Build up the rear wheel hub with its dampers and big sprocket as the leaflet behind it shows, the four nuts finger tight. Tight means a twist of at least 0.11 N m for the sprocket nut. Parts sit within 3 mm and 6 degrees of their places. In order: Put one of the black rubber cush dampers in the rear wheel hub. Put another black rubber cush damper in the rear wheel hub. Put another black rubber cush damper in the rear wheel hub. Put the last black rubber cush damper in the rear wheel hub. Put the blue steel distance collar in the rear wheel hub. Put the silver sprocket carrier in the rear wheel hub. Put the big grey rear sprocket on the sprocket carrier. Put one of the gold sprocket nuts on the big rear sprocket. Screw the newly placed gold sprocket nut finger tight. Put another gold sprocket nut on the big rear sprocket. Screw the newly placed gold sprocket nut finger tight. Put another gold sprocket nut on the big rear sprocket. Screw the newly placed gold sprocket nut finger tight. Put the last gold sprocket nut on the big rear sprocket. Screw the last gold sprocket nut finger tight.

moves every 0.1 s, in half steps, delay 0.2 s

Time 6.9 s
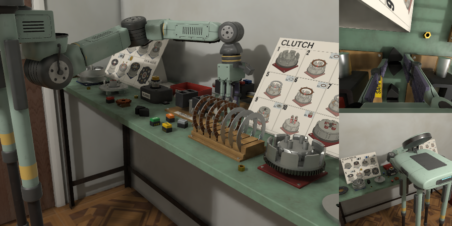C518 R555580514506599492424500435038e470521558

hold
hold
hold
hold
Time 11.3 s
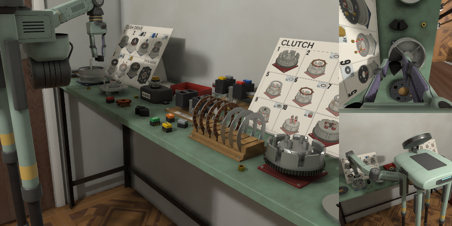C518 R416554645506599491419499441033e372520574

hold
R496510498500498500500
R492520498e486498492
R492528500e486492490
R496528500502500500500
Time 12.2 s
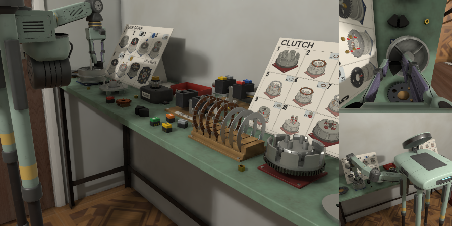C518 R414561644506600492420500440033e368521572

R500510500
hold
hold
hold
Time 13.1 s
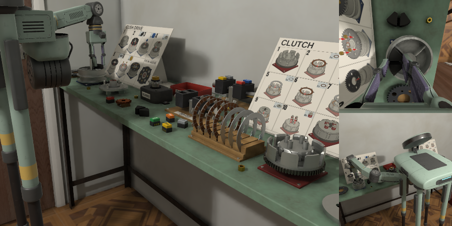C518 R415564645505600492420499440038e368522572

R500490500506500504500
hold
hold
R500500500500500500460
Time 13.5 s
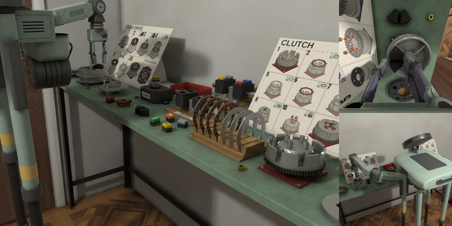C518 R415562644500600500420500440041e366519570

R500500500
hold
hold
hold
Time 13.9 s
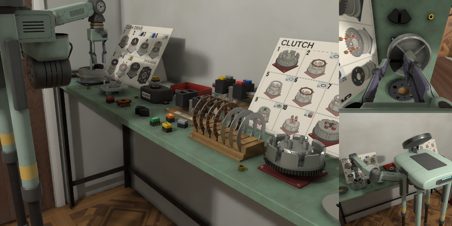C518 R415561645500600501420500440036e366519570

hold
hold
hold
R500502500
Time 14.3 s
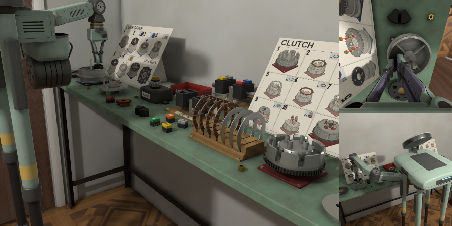C518 R415561644500600501420500440000e366519570

R500516500
R498532498
R498540498
R500540500
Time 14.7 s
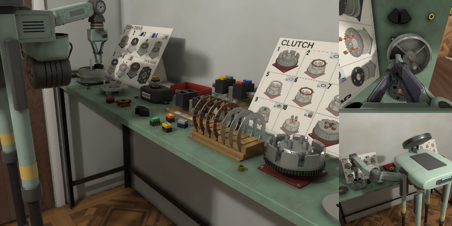C518 R415563644500600501420500440000e366520570

R500532500
hold
hold
R500496500
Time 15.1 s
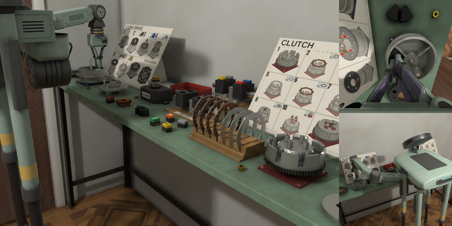C518 R415567644500600501420500440000e365522571

R500470498
R506430488
R515406470500500500540
R530424441500500500540
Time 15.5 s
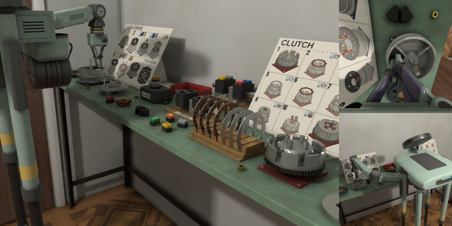C518 R415566644500600500420500440000e365521570

R547450409498500500540
R555478391498500500540
R559492384498500500536
R559500384e477496481
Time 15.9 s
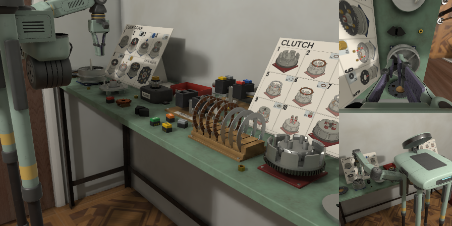C518 R421550632500600501420500440014e364513566

R561502384e484502490
R561502384e492504496
R559502384
R559500384e508496504
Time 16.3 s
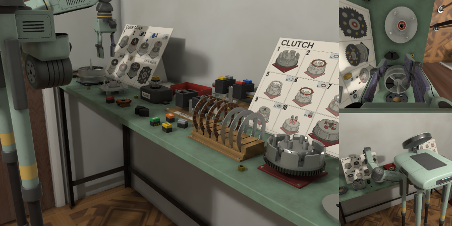C518 R433549607499600501420500440049e359510562

R561500382e517508518
R563502382e527500521
R561502384e537494523
R559500384e549500531
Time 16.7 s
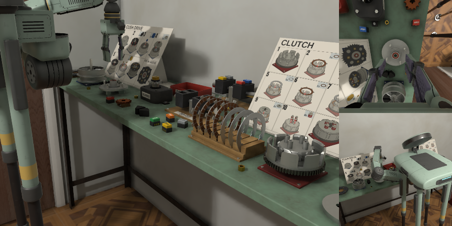C518 R445549582499600501420500440049e360510562

R561500384e561496534
R561502384e577496538
R561500384e585482530
R561502380e601484531
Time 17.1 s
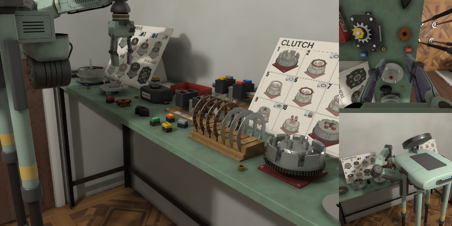C518 R459549555499600501420500440049e375508570

R561508384e617498535
R557526392e623512533
R551546405e621528529
R536566431e589530520
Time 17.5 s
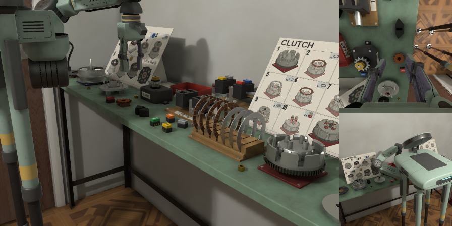C518 R470549533499600501420500440049e392505574

R523580455498502498500e556524512
R511570476e528522509
R504550492
R502526500
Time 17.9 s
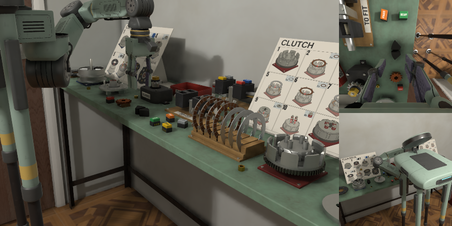C518 R477562517499600501420500440049e411509578

hold
R502502500
hold
hold
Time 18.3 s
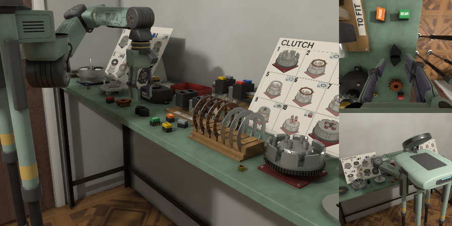C518 R478569516500600500420500441049e413512579

hold
R500522498
R500544496
R500548498500498500500
R500536500
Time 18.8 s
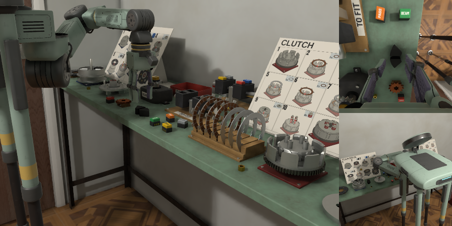C518 R478574516500600500420500441049e414514580

R500522500
R500512500
hold
R500502500
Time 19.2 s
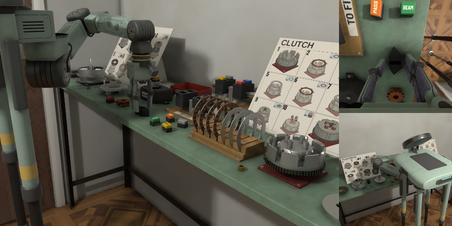C518 R478579516500600500420500440049e414515580

R500500500500500500460
R500500500500500500460
R500500500500500500460
R500500500500500500460
R500500500500500500462
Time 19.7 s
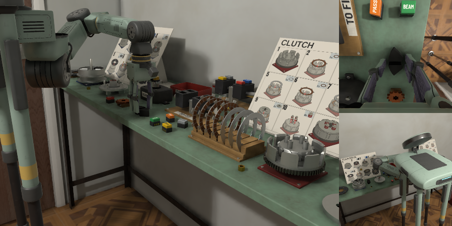C518 R478580516500600500420500440046e415516580

hold
hold
hold
hold
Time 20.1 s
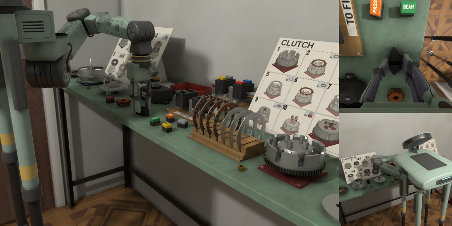C518 R478580516500600500420500440035e414516580

hold
R500476500
R500450500
R500420500
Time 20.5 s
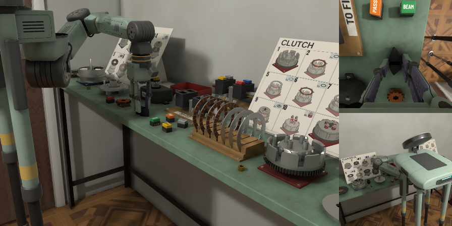C518 R478580516500600500420500440033e414515580

R498402504500498500500
R487396520500484500500
R471404543500466502500
R450432573500444502500
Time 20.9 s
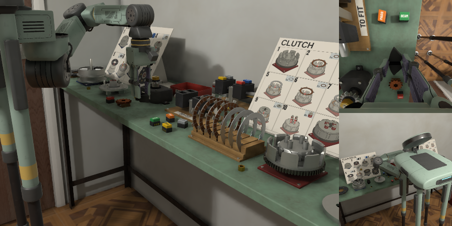C518 R478562517501600500421500439033e410509578

R433464594500426502500
R425488606500418502500
R425496606502416502500
R423500610502414502500
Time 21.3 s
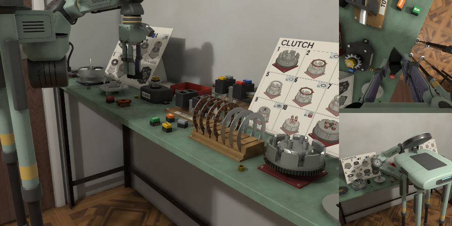C518 R468550530500600500449500414033e392507575

R425500608502414500500
R425502610502414500500
R423502610502414502500
R423500610502416502500
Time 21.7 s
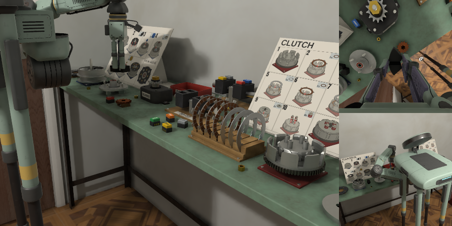C518 R451549556500600499515499401033e361510563

R425500610502416502500e453502459
R425500608502414500500e465502467
R423502610502412500500e473508477
R425500608502416502500e484500484
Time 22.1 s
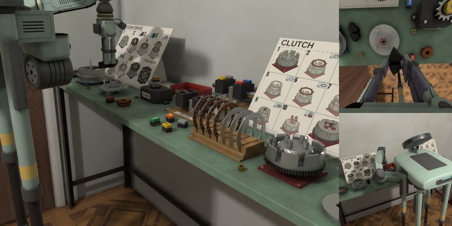C518 R437549576500600499563499423033e352510556

R425502610502416502500e492504494
R425500610502414502500
R423502610502414502500
R425500608502416502500e512504514
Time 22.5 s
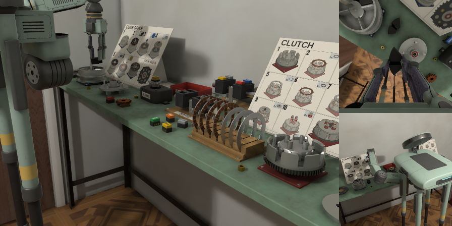C518 R422549599500600499597500475033e348511553

R427502606502418502500e517512524
R437508592502428502500
R450514573502444502500
R471522545504466502500
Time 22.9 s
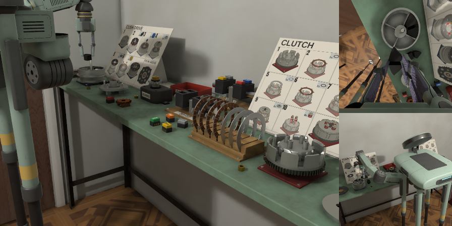C518 R406549622501600498594500535033e351512555

R487530522504484500500
R498524508
hold
hold
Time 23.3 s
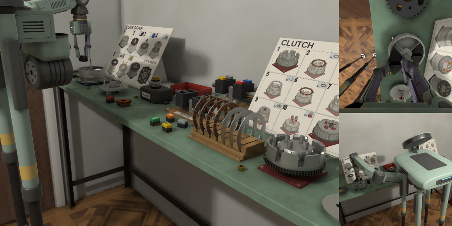C518 R399554632500600500580500560033e353513558

hold
hold
R502518502
R502536502
R502542500498500502500
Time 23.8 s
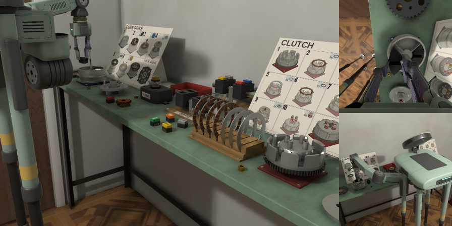C518 R399555633500600500580500560033e352514558

R500536500
R500528500500500500500
R500524500
R500516500
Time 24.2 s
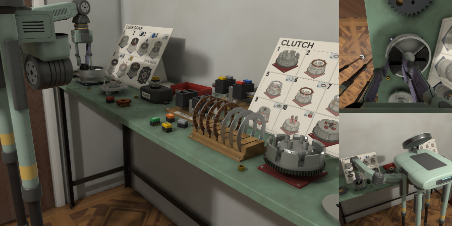C518 R399564633500600499580501560033e351518559

hold
hold
hold
R500504500500500500510
R498498498500500500508
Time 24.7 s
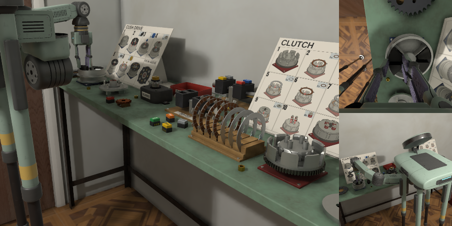C518 R399564633500600500580500560033e351518559

R498490498
R498480498
R500484500
R500490500
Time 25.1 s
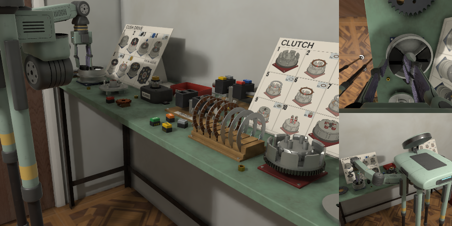C518 R399563633500600500580500560041e350518558

hold
hold
R500498500500500500460
hold
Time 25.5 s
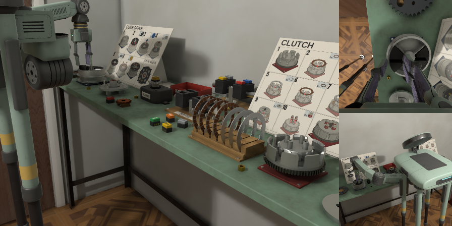C518 R399561632500600500580500560041e351516558

R500500500
hold
hold
hold
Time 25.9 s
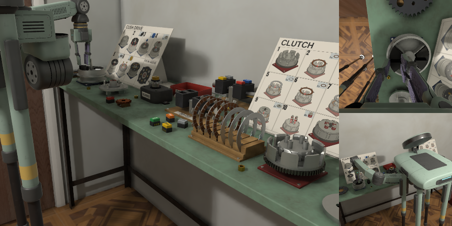C518 R399561632500600500580500560023e351516558

hold
hold
R500502500
R500518500
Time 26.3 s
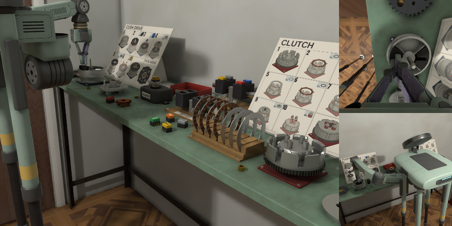C518 R399561632500600500580500560000e351516558

R502534500
R502540500
R502546502
R502540502
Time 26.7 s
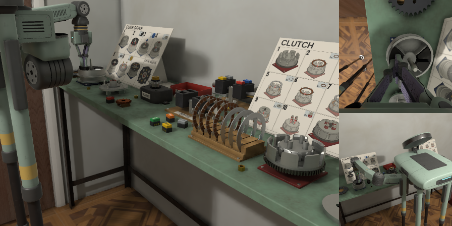C518 R399565632500600501580500560000e350518558

hold
hold
R502498502
R504474500
R510436494
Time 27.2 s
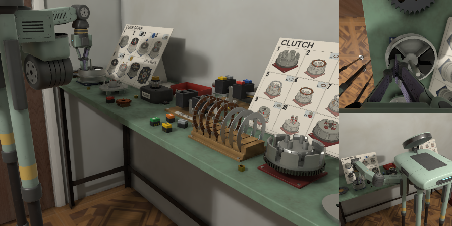C518 R399567633500600500580500560000e350519558

R522410485500500500540
R551424465500498500540
R581450448500498500540e516482504
R598474435500500500540e516494510
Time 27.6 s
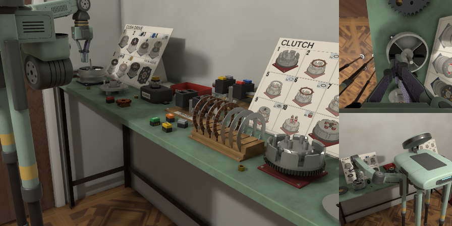C518 R401556631500600500580500560000e352514558

R602492433e517504518
R604500431
R608502429e533494525
R604502431498498500500e537498527
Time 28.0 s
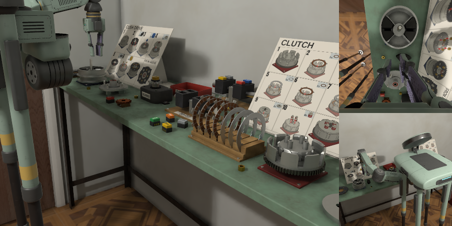C518 R423549616500600501579500561030e357511560

R606500431e547506535
R604500431e553500535
R606500431e559488530
R604500431e565492532
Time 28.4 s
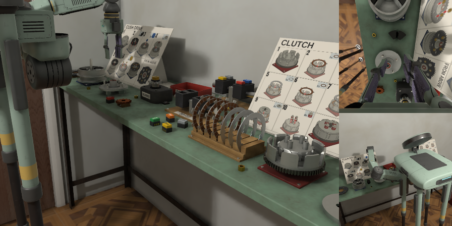C518 R442549603499600500579501562042e364510565

R606502431500498498500e577510540
R606502431e583504534
R606500431e587488522
R606498429
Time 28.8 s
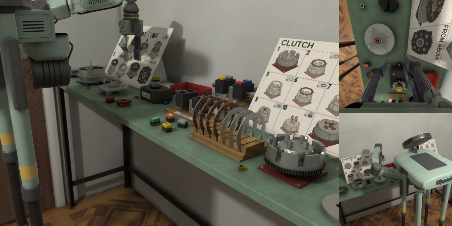C518 R465549588499600500578500562042e379509572

R604500431
R604500433
R606500431498498498500e612512513
R604500431e614520509
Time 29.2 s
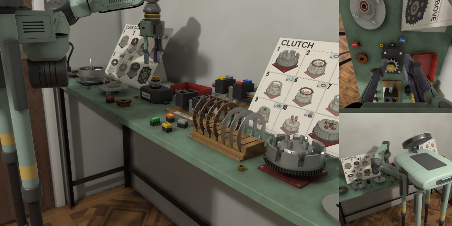C518 R487549573499600500578500562042e399505575

R606502433e612506493
R608500429e613492477
R604502431e609494469
R604510433e607500465
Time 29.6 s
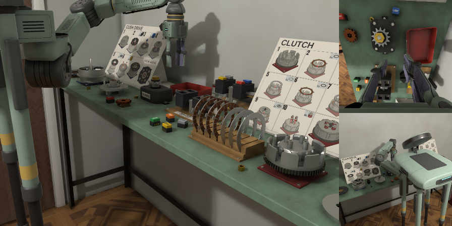C518 R509549557499600499578501563042e423506575

R600522437500498498500e601508463
R582542446e581518472
R557558464e554526484
R530556483e528526497
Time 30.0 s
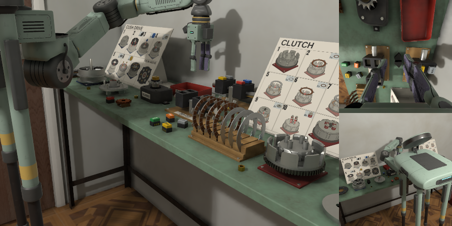C518 R531551542499600499577501563042e446506568

R510542496
R502524502
R500510502
hold
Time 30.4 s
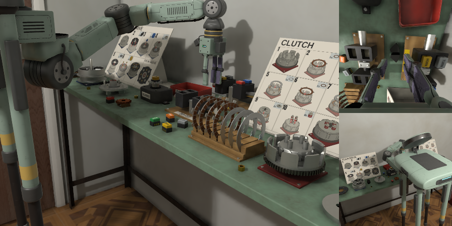C518 R539562537499600499577501564042e454511566

hold
hold
R496520500502500500500
R496542500
R496556500
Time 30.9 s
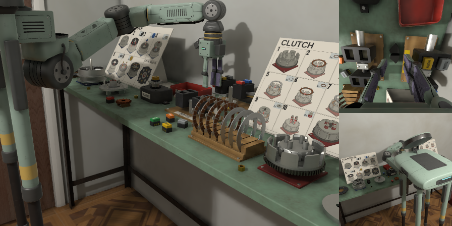C518 R539564537500600499577500564042e454512566

R500556500500498500500
R498550500
R500540500
R500526500
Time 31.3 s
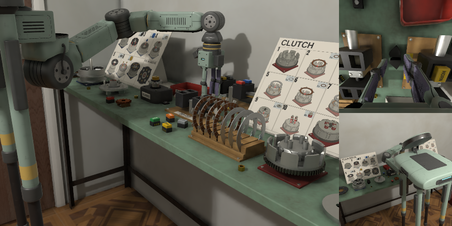C518 R538574537500600500577500564042e454516568

R500512500
hold
hold
R500500500500500500460
